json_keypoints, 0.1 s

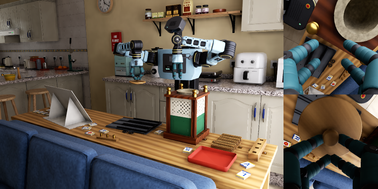R 440 -107 330, 0 0 -100, -53 85 0, 18, tips 19 -17 129, 19 17 131, -19 5 126, -19 -5 126. L 415 183 358, 0 0 -100, 84 54 0, 38, tips 18 27 131, 19 -27 131, -19 -27 131, -19 27 131. Base. Camera 1755 884 556, -79 -58 -20, -58 81 -2
{"right": {"points": [440.0, -106.5, 450.0, 450.1, -122.9, 330.1, 430.3, -90.9, 330.0], "thumb": [18.7, -16.8, 129.4], "index": [18.6, 17.1, 130.7], "middle": [-18.6, 5.1, 125.7], "ring": [-18.6, -5.0, 125.8]}, "left": {"points": [414.9, 182.1, 477.5, 439.1, 198.2, 357.5, 390.1, 166.9, 357.5], "thumb": [18.3, 27.3, 130.6], "index": [18.6, -27.1, 131.3], "middle": [-18.6, -26.6, 131.2], "ring": [-18.6, 26.8, 131.2]}, "base": [0.0, 0.0, 0.000]}

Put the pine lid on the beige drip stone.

{"right": {"points": [439.7, -98.9, 454.5, 446.2, -108.4, 334.5, 434.2, -88.6, 334.6], "thumb": [18.7, 6.2, 117.6], "index": [18.6, -19.9, 106.7], "middle": [-18.6, -16.7, 110.4], "ring": [-18.6, 16.8, 110.5]}, "left": {"points": [414.8, 182.0, 477.6, 438.8, 198.1, 357.6, 390.1, 166.9, 357.6], "thumb": [18.3, 27.1, 130.5], "index": [18.6, -26.7, 131.3], "middle": [-18.6, -26.3, 130.8], "ring": [-18.6, 26.9, 131.1]}, "base": [-0.1, 0.2, 0.000]}
